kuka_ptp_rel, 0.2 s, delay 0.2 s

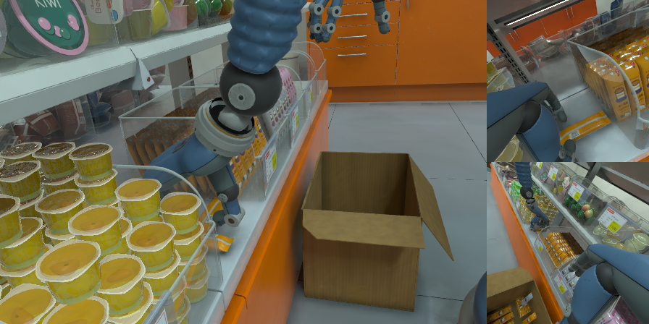R joints 144 50 -5 120 -66 2 -11, 547 -415 294, 0 0 -100, 82 58 0, 154, tips 26 -17 196, 37 167 198, 7 168 200, -22 168 194. L joints 91 1 10 70 -3 17 2, 792 148 23, 0 -18 -98, -100 1 0, 28, tips 29 -37 177, 30 -113 179, 11 -70 120, -19 -65 106. Torso joints 138. Camera 500 713 395, 31 -87 -38, -95 -29 -9

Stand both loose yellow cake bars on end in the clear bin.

L: PTP_REL {A1 -0.77, A2 -0.03, A3 0.06, A4 -0.95, A5 -0.11, A6 -0.18, A7 -0.01}
L: GRIP(28.3)
